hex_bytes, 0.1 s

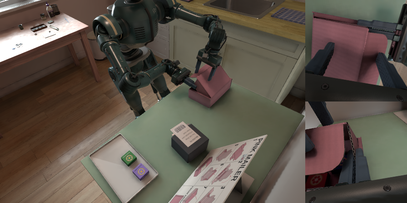R 179 688 780, 71 19 -68, -68 -6 -73, 2. L 220 633 804, -20 98 -8, -68 -7 73, 73. Base. Camera 783, -5 71 70, 100 7 0

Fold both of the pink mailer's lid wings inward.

800800800800800800D3D80080080080080080055D800800800
